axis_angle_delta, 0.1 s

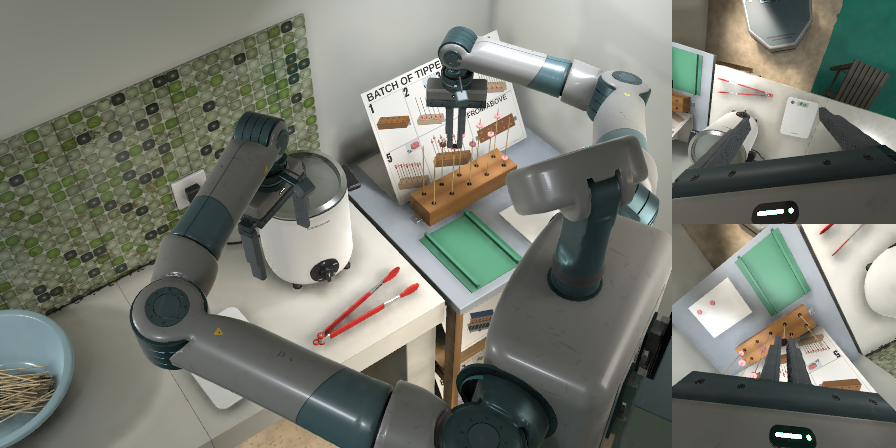R 517 -617 221, 0 0 -100, 92 40 0, 11. L 577 -38 411, 0 0 -100, 0 100 0, 128. Base. Camera -92 690 1518, 41 -54 -74, -85 -53 -8

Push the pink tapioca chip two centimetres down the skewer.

right position: 0.0 0.0 -1.0; rotation: -0.83 -0.56 -0.03 0.1
left position: 0.0 0.0 0.0
base: 0.0 0.0 0.0
